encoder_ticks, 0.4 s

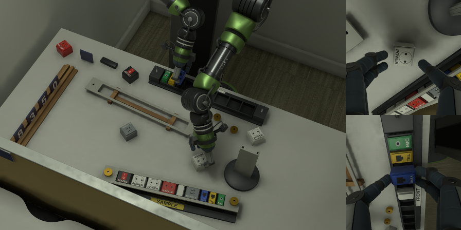R joints -72 -16 88 -42 -69 -86, 227 8 79, 0 1 -100, -99 12 0, 40, tips 0 -29 144, 12 28 146, -12 28 147. L joints -15 9 59 -43 -53 -100, 517 167 66, 0 0 -100, 73 69 0, 55, tips 0 36 146, 12 -36 147, -12 -36 146. Torso joints 825. Base. Camera 1329 261 1543, -53 -13 -84, -30 95 4
1227,1869,3044,1566,1262,1072,40,0,-29,144,12,28,146,-12,28,147,1877,2147,2724,1556,1443,915,55,0,36,146,12,-36,147,-12,-36,146,825,0,0,2048

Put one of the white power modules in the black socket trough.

1226,1894,2964,1551,1298,1116,25,0,-14,141,12,16,143,-12,15,144,1877,2186,2606,1509,1501,990,52,0,35,146,12,-34,147,-12,-34,146,825,0,0,2048
